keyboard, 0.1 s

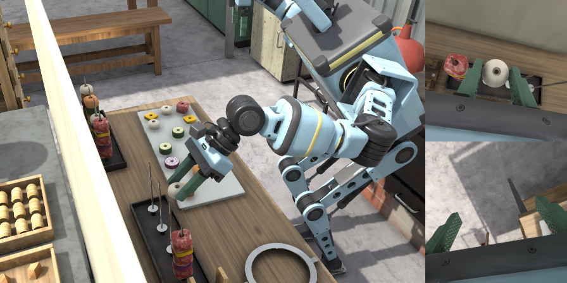R 108 612 1542, 0 100 0, 20 0 -98, 110. L -60 633 697, -65 70 -28, -40 -1 92, 39. Base. Camera 848, 1 59 81, 100 -2 0

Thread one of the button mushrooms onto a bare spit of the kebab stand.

L> a4 f2 s2 x1
